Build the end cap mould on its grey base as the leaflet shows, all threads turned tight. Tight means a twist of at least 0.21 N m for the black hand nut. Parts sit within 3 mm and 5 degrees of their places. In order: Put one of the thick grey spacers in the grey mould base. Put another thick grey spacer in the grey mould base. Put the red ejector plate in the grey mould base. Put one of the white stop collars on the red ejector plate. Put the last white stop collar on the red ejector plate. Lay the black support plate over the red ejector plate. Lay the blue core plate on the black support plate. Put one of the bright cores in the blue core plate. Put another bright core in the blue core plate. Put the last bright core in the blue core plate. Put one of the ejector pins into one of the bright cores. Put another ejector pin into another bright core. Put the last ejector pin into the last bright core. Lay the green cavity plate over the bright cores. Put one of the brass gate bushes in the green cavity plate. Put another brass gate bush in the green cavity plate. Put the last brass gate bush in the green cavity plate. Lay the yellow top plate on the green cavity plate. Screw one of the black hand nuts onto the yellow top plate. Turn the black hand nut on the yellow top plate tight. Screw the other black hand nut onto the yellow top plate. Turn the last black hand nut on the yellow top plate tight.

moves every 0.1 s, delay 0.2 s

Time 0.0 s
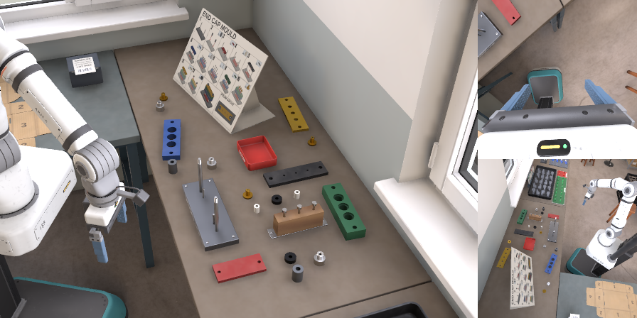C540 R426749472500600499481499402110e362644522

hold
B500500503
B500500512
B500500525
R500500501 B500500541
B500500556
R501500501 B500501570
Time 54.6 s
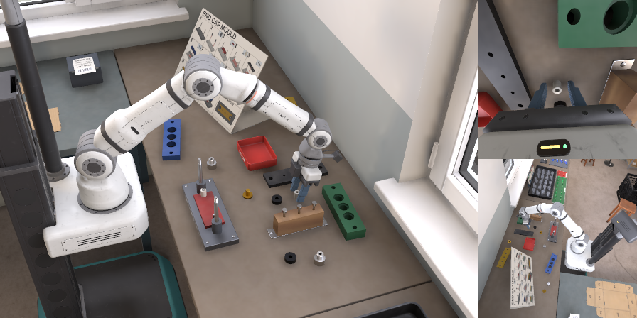C540 R539816578480598493532500405042e472710579

hold
R500500500500500500460
hold
hold
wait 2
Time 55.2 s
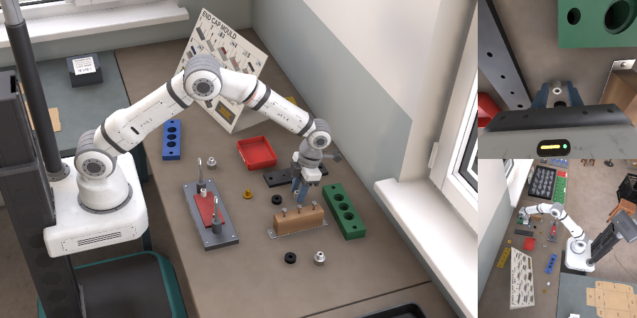C540 R539816578480598493532500405031e473710579

hold
R500498500
R498490499500497500500
R496481497500493500500
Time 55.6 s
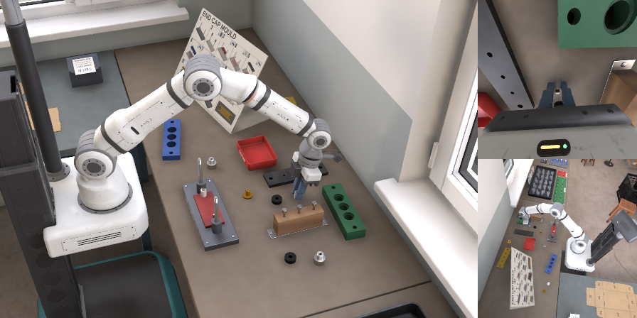C540 R539816578480598493532500405016e473710579

R488476493500488500500
R480476489500484500500
R474480486500481500500
R472485485500480500500
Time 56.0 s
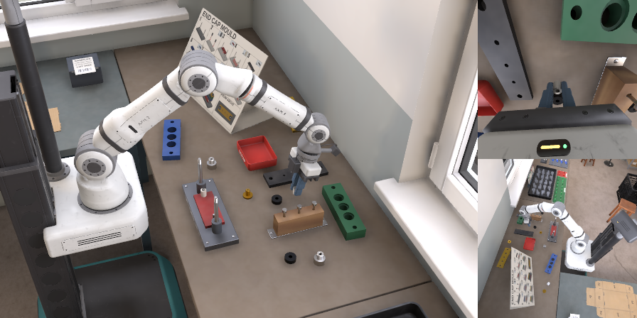C540 R537810576481598492541500409016e469705579

R473490485500481500500
R473492486500481500500
R474494486500481500500
R474495486500481500500
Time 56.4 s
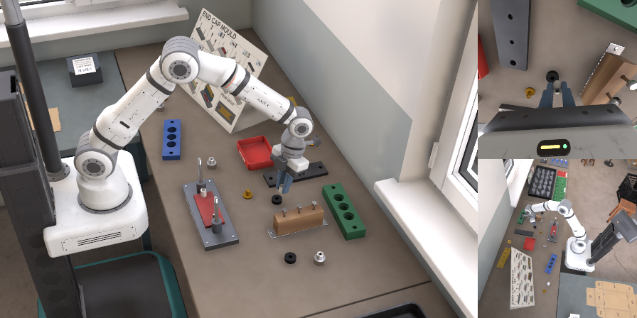C540 R526803570484598487565500424016e458695577

R475496486500480501500
R475497487500480501500
R475497487500481500500
R475497487500481500500
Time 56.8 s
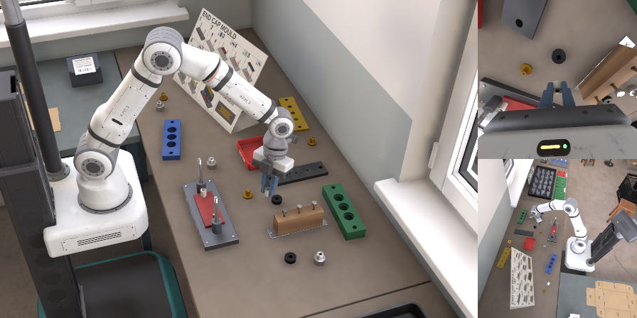C540 R515801564489598483584500446016e448688575

R475497487500481500500
R475497487500481500500
R474497486500481500500
R473497486500480500500
